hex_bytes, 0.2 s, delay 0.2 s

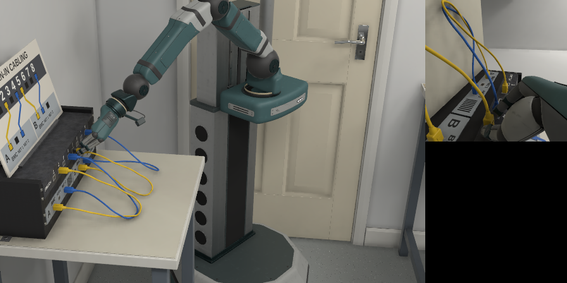R -357 818 1607, -73 68 1, -6 -5 -100, 3, tips 16 34 124, 16 58 126, 6 45 63. Base. Camera 949, 1 44 90, 100 -1 0

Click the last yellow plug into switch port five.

7F47F480B7E17FA83BFFF8068557D280A7B27D0800800800800800800
